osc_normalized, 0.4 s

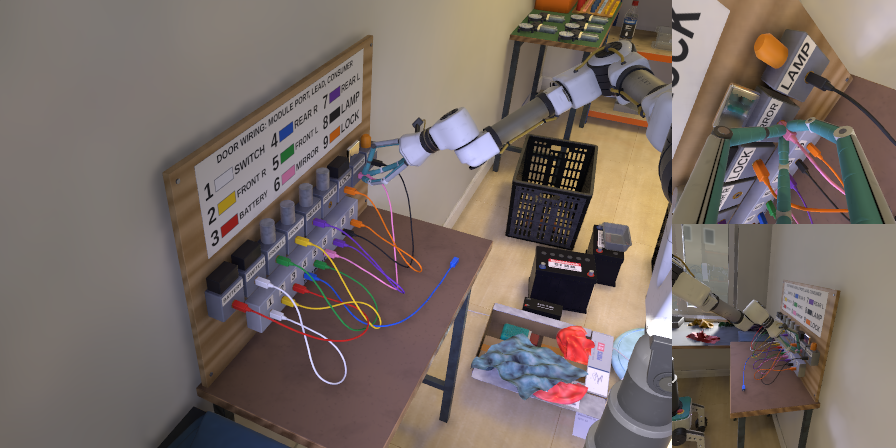R 688 -450 210, 77 -9 -64, -63 7 -77, 5, tips 0 -3 196, 10 5 199, -11 6 199. Base. Camera 269 869 1025, 29 -76 -58, -93 -36 0

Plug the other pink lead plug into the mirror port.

[-0.003, -0.001, -0.002, 0.000, 0.000, 0.000, 0.83, 0.000, -0.023, 0.008, 0.037, 0.026, 0.023, -0.036, 0.019, 0.019, 0.000, 0.000, 0.000]
